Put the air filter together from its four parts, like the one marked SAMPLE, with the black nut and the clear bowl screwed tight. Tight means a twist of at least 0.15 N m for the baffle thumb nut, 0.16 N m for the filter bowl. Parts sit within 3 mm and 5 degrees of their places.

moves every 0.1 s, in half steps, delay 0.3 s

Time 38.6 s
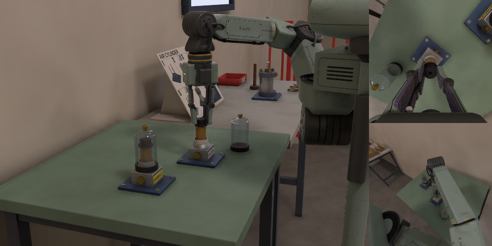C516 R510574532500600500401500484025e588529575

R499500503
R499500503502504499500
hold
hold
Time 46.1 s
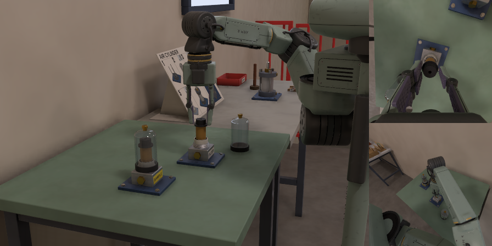C516 R510574532500600500400500502036e585536578

R500500500500386500500e500500500
R500500500500388500500e504494498
R500500500500388500500e501502502
R500500500500388500500e499504503
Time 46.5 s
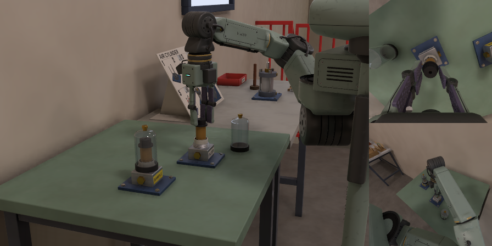C516 R510575532500600500433500426036e583539579

R500500500500386500500e504496498
R500500500500388500500e504496498
R500500500498388501500e504498498
R500500500497388499500e499504503
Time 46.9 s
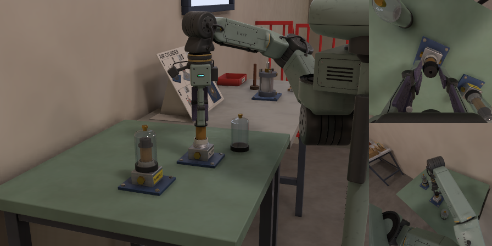C516 R510574532500600501512501401036e583539579

R500500500500386500500e498502501
R500500500500388500500e500500500
R501500502500386500500e502498499
R500500500500386500500e496504502
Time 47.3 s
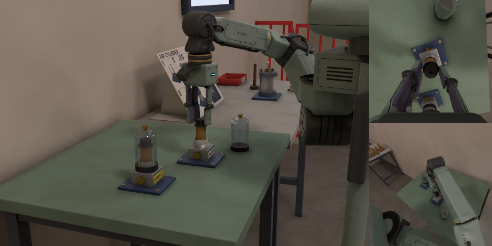C516 R510574532500600500583500444036e583538579

R500500500500388500500e498502501
R500500500500386500500e506492498
R501500502500388500500e504496498
R500500500500386500500e497508503
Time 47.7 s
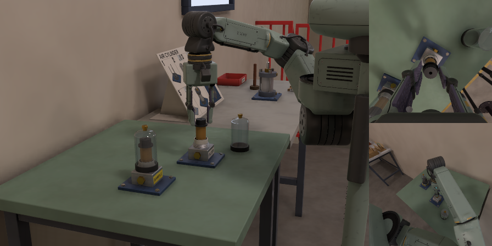C516 R510574532500600500597500525036e583539579

R498500501500386500500e496506502
R498500501500392500482e491512504
R500500500500422500500e494508502
R500502500500458500500e506492498
